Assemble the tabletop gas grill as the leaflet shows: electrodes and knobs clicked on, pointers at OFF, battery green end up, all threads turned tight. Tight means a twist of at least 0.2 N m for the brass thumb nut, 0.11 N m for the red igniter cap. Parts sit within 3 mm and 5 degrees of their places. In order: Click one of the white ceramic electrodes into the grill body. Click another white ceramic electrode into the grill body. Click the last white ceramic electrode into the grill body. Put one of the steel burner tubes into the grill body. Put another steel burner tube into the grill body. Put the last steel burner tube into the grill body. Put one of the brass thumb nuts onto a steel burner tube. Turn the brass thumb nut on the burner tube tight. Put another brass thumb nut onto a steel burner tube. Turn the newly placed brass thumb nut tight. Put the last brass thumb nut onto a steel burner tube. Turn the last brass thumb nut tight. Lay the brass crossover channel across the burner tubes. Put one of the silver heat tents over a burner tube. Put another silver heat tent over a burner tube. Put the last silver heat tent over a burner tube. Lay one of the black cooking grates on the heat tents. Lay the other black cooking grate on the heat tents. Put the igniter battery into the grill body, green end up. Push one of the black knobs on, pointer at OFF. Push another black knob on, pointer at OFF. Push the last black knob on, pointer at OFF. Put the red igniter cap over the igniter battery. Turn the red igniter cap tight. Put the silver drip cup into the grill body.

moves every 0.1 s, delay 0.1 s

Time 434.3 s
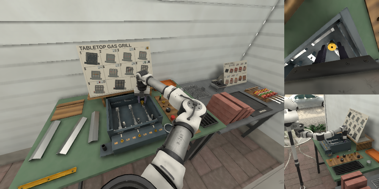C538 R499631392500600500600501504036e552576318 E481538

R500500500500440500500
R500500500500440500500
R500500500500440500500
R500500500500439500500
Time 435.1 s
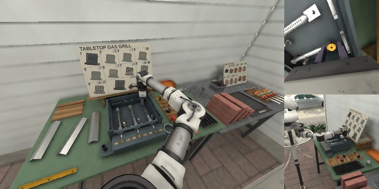C538 R499632392499600500479500598036e552578318 E481538

R500500500500447500500
R500500500500461500500
R500500500500477499464
hold
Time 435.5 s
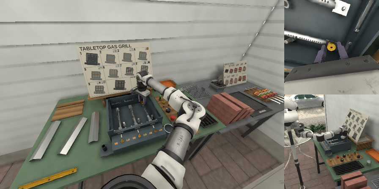C538 R500632391499600500423500564036e552578318 E481538

R500500500500498500500
hold
hold
hold
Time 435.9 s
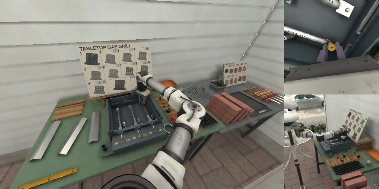C538 R500632391500600500420500560026e552578318 E481538

R500500500500505500500
R500500500500514500500
R500500500500529500500
R500500500500546500500
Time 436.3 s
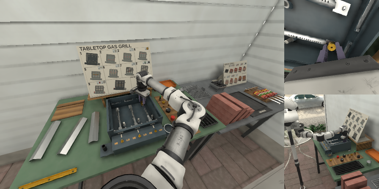C538 R500632391500600500429500571026e552578318 E481538

R500500500500556500500e499503501
R500500500500560500500
R500500500500560500500
R500500500500560500500
